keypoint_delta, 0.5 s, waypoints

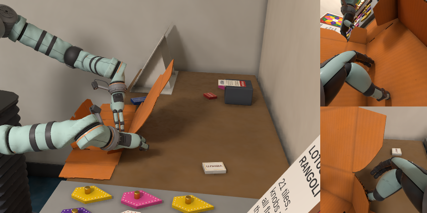R -74 508 930, 1 66 75, 100 4 -4, 41, tips 12 12 104, 18 67 106, 4 67 105. L -140 542 1132, 1 100 -2, -26 2 97, 75, tips 12 2 104, 18 -86 105, 3 -85 106. Base. Camera 556, 1 38 92, 100 -2 0

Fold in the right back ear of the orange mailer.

R499522549494461524481465530t501499501i500495500m500495500 L501506501500499499498503508t501500500i500501500m500507501 B500500500
